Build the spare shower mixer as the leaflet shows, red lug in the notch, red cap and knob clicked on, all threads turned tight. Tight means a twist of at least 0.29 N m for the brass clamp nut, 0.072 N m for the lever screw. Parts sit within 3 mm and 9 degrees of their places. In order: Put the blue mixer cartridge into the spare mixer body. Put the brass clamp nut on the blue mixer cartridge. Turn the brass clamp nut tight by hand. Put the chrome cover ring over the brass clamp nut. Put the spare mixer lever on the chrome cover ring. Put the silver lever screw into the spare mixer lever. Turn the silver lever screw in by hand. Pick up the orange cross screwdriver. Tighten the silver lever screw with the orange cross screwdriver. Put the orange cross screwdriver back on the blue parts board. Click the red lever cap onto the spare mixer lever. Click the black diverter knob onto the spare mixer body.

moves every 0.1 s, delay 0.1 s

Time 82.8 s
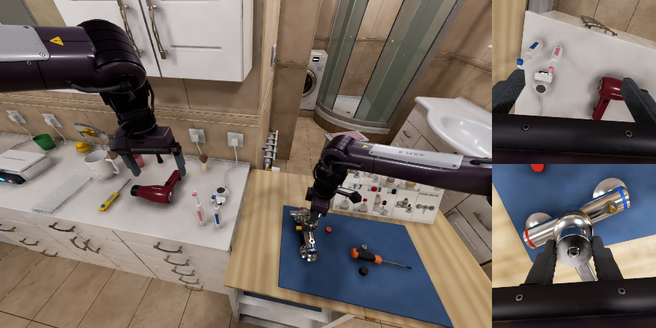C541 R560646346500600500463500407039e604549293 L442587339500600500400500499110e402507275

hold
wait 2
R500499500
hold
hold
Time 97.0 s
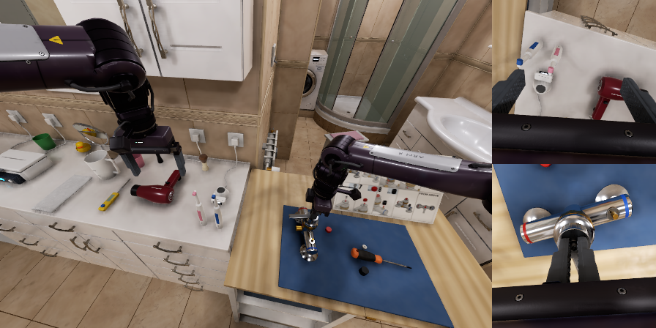C541 R560647346500600500467500405008e605551292 L442586339500600500400500499110e403507275

R500500498500552500500e498498502
R500500498500552500500
R500500498500552500500e498501502
R500499498500552500500e498498502
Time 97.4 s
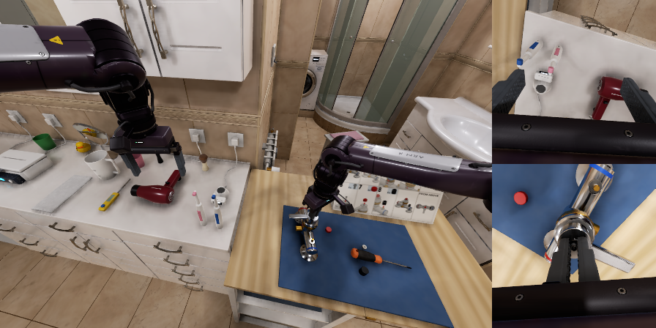C541 R560647346500600500409501458008e605552292 L442587339500600500400500499110e403507275

R500499498500552500500
R500499498500549500500
R500499498500531500500
hold
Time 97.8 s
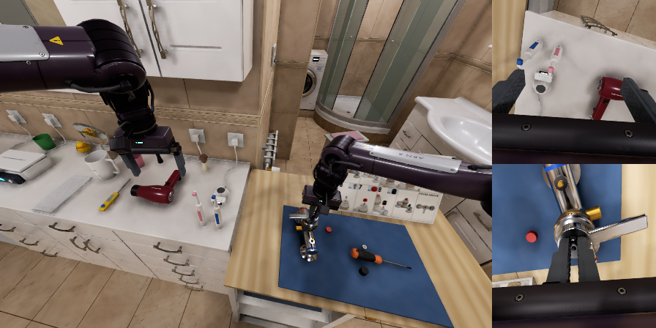C541 R560647346500600500408500539008e605554292 L442587339500600500400500499110e402507275

hold
hold
R500499498500500500510
hold
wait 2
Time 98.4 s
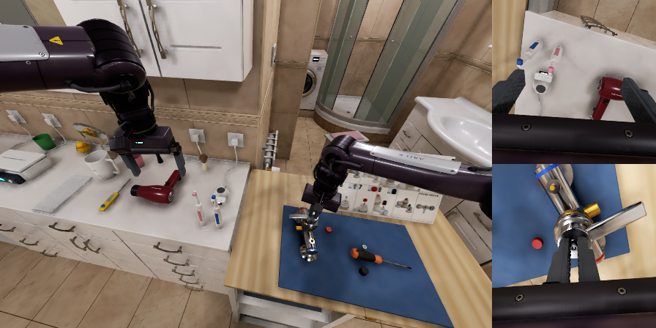C541 R560647346500600500410500543008e605554292 L442587339500600500400500499110e402507275

hold
hold
R500500500500487500500e497495503
R500500500500463501500
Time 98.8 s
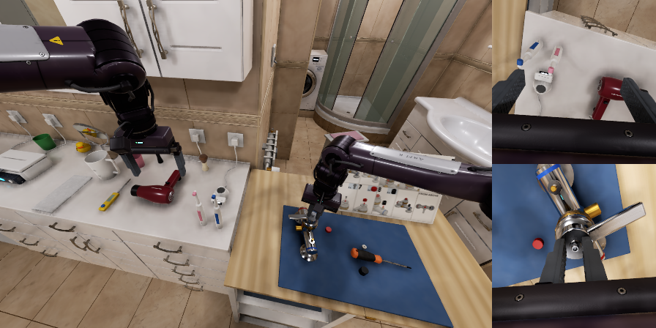C541 R560647346500600500408500540018e605553292 L442587339500600500400500499110e402507275

R499498499500447501500
R500498498501443500500e495489503
R500499499501443500500
R500499499500443500500
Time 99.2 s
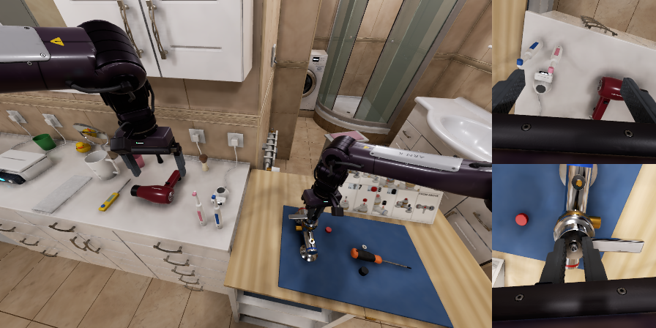C541 R560647346500600500403500474018e604550292 L442587339500600500400500499110e402507275

R500499499500443500500
R500499499500443500500e495490503
R499499499501442500500
R499498499501442500500e492488504
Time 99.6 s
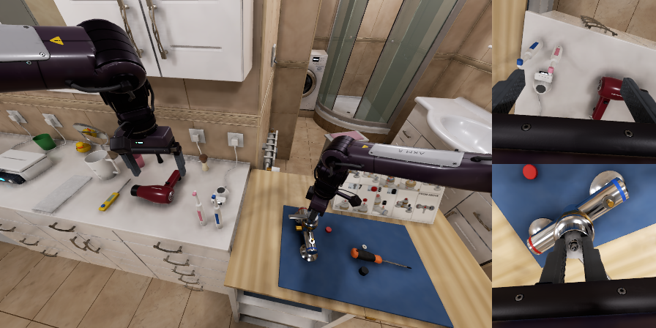C541 R560647346499600500458499409018e603546293 L442587339500600500400500499110e402507275

R500499498500443500500
R500499499500443500500e496498503
R500499499500443500500e500503501
R500499499501443500500
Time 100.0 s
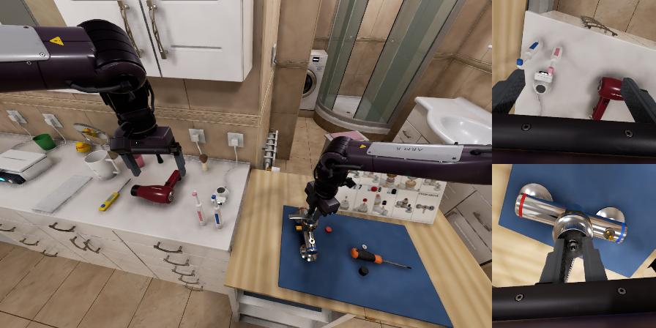C541 R560647346499600499543500410018e601542294 L442587339500600500400500499110e403507275

R500499499501443500500e497499502
R500499499500443500500e498502502
R500499498500443500500e497503503
R500499498500443500500e498501502
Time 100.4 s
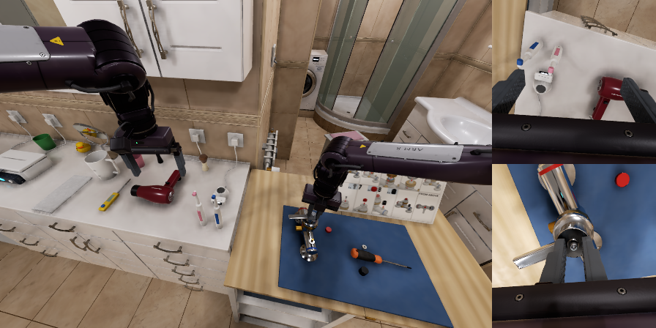C541 R560647346500600499599500486018e601542294 L442587339500600500400500499110e402507275

R500499499501442500500e498501502
R500499499501442500500
R500499498500443500500e498503502
R500499498500443500500
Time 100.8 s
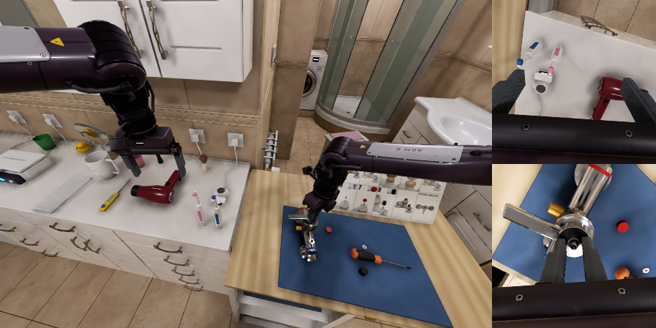C541 R560647346500600500581500559018e601542294 L442587339500600500400500499110e402507275

R500499499500443500500e498502502
R499498500500443500500
R500500498500442500500
R500499499500442500500
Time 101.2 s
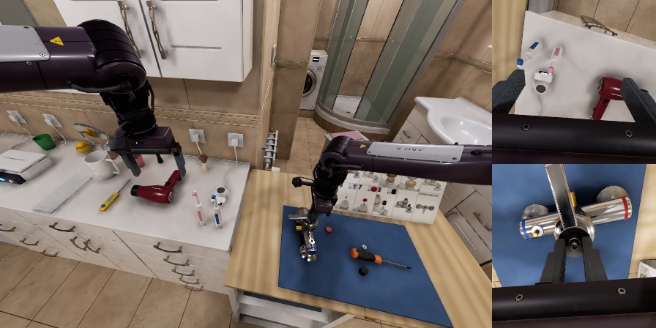C541 R560646346500600500507500600018e601542294 L442587339500600500400500499110e402507275

R500499499500456500500
R500499499500479500500
hold
hold
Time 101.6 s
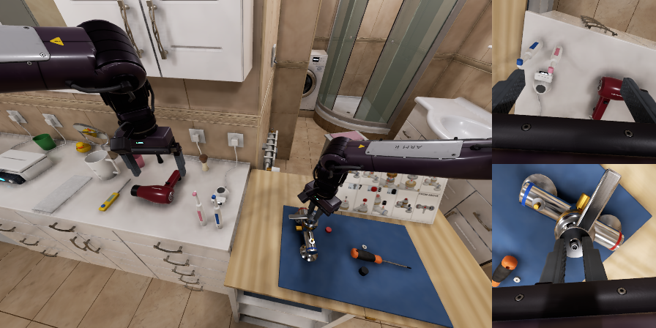C541 R560646346500600500447500584018e600539294 L442587339500600500400500499110e403507275

hold
hold
R500499498500500500482
hold
hold
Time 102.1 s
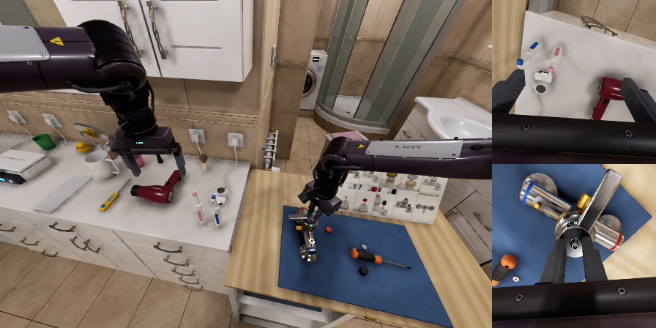C541 R560646346500600500446500584018e600539294 L442587339500600500400500499110e402507275

hold
hold
hold
R500500498500512500500
R500500498500534500500
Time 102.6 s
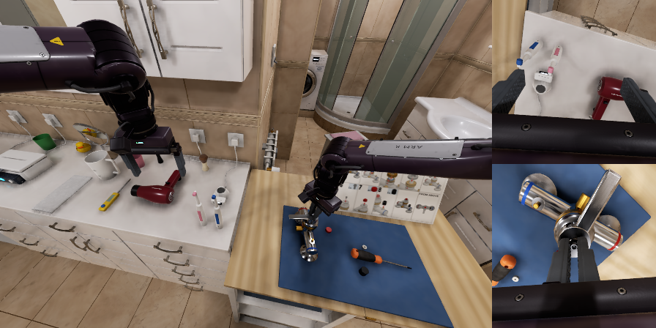C541 R560646346500600500446500584008e600539294 L442587339500600500400500499110e403507275

R500500498500548500500
R501500498500552500500
R501499498500553500500
R501499498500553500500
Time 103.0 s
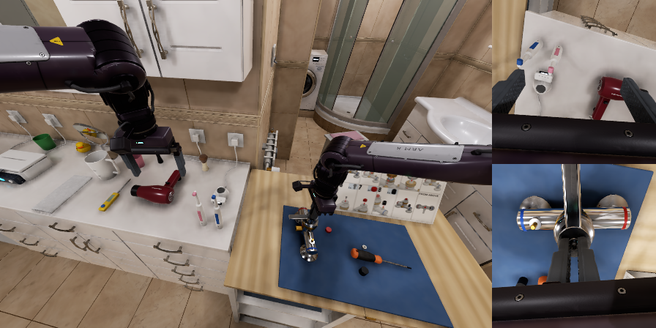C541 R560646346500600500517500599008e603544293 L442587339500600500400500499110e402507275

R501499498500553500500
R500499498500553500500
R500499498500553500500e499508502
R500499498500553500500
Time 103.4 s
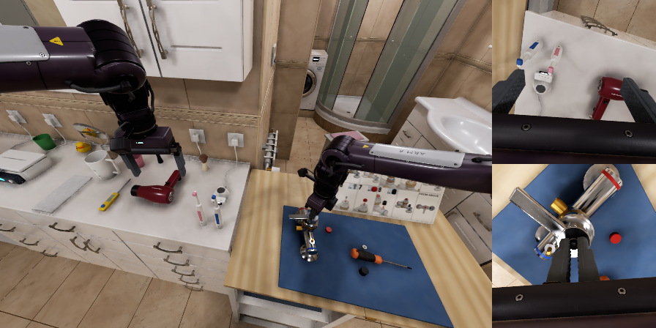C541 R560646346500600500583500555008e604548292 L442587339500600500400500499110e402507275

R500499498499553500500
R500499498499553500500
R500499498500553500500e499502501
R500499498500552500500e496497503
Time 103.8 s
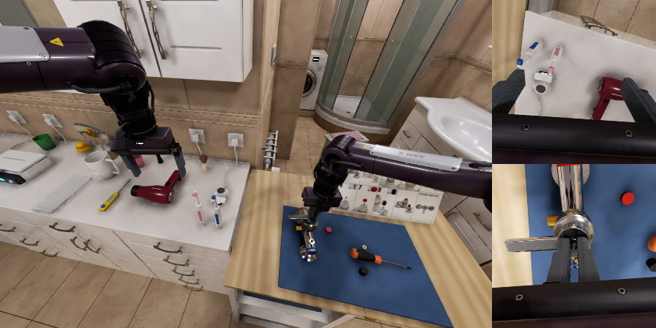C541 R560647346500600500599500487008e605552292 L442587339500600500400500499110e402507275

R500499498500552500500
R500499498500553500500e496501503
R500499498499553500500e495499504
R500499498499553500500
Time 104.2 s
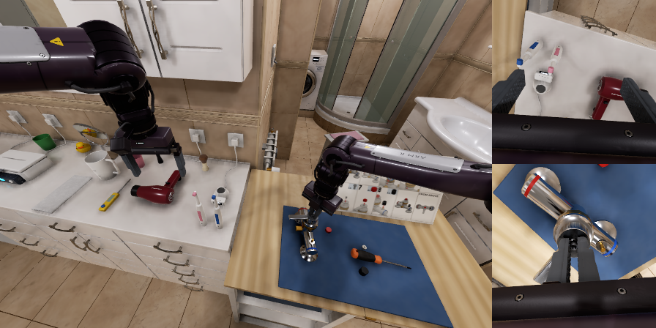C541 R560647346500600500559500420008e605551292 L442587339500600500400500499110e402507275

R500499498500553500500e498500502
R500499498500553500500
R500499498499552500500e496501503
R500499498499552500500e496496503
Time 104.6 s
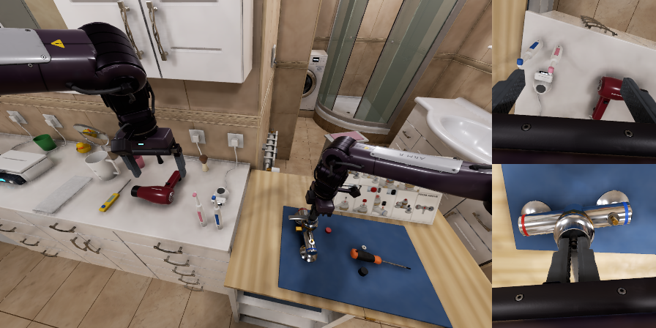C541 R560648346500600500482500402008e605553292 L442588339500600500400500499110e402507275

R500499498500553500500
R500499498500553500500e496501503
R500499498499553500500e497499503
R500499498499553500500
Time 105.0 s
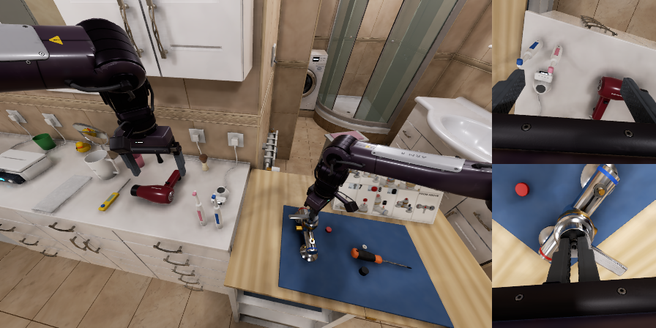C541 R560646346500600500412500453008e605551292 L442587339500600500400500499110e402507275

R500499498500553500500e496498503
R500499498500553500500
R500499498500540500500
R500499498500519500500
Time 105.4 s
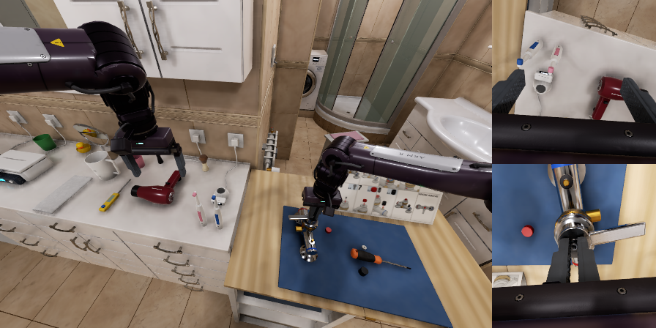C541 R560647346500600500403500522008e605552292 L442587339500600500400500499110e402507275

hold
hold
R500499498500500500510
hold
hold
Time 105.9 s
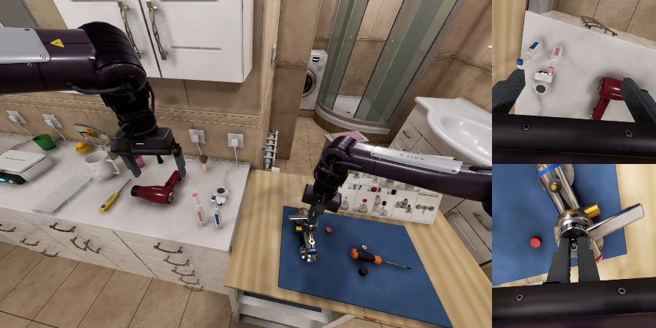C541 R560647346500600500408500539008e605553292 L442587339500600500400500499110e402507275

hold
hold
hold
R500499500500495500500
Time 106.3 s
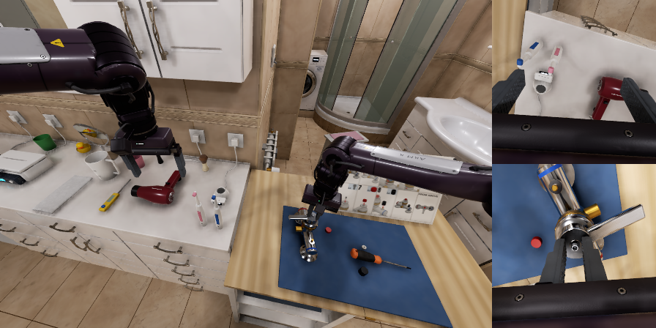C541 R560647346500600500408500539018e605553292 L442587339500600500400500499110e402507275

R500499500500475500500
R500499499500454500500e494490504
R500499498500445500500
R499498499500443500500
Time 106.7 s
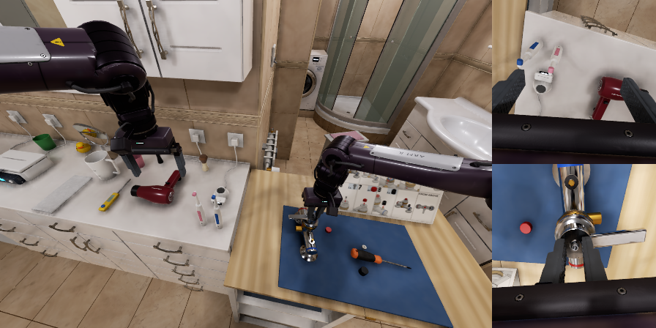C541 R560646346500600500400500492018e604550292 L442587339500600500400500499110e402507275

R499499499500443500500
R500500499501443500500e493489504
R500499498500443500500
R500499499500444500500
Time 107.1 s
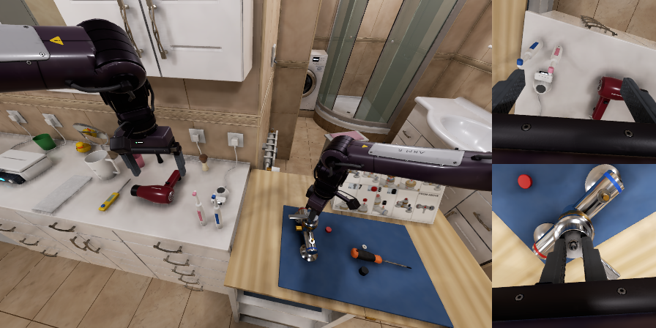C541 R560646346500600500442500418018e603546293 L442587339500600500400500499110e402507275

R500499499500444500500
R500499499501443500500
R500499499501443500500
R500499498500443500500e498501502
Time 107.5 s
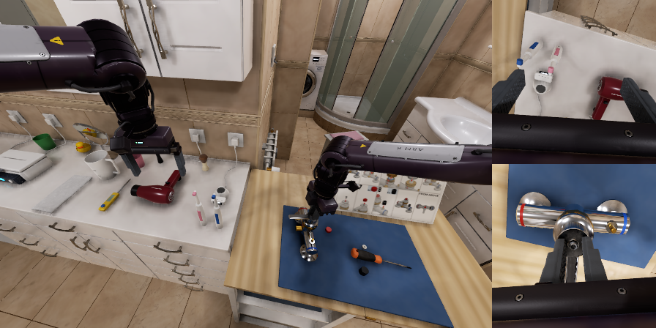C541 R560646346500600500525500403018e601542294 L442587339500600500400500499110e403507275

R500499499500443500500
R500500499500443500500e499504502
R500499499500443500500
R500500498500444500500e500504501
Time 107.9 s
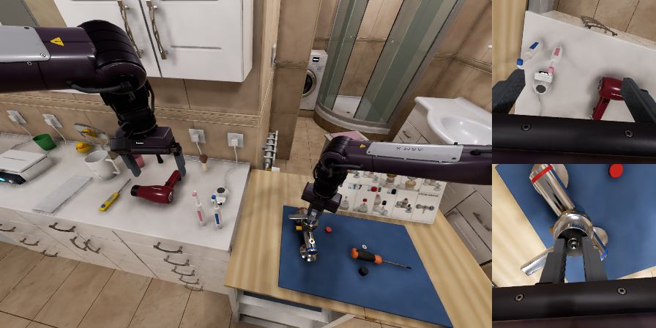C541 R560647346500600500590500457018e601542294 L442587339500600500400500499110e402507275

R500499499500443500500
R500500498500443500500e498502502
R499498499500443501500
R500499498500443500500e499502501
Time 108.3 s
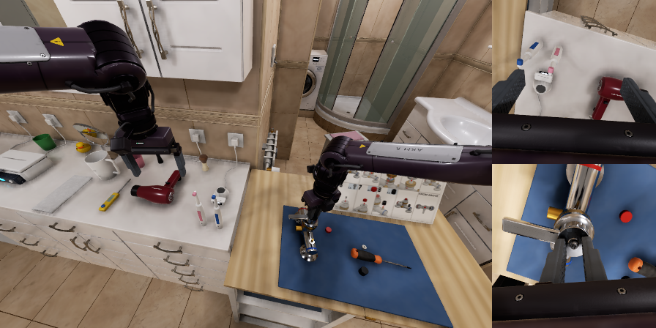C541 R560647346500600499586500551018e601542294 L442587339500600500400500499110e402507275

R500499499501443500500
R501500498500443500500e498502502
R500499499500443500500
R500500499500443500500e497503503
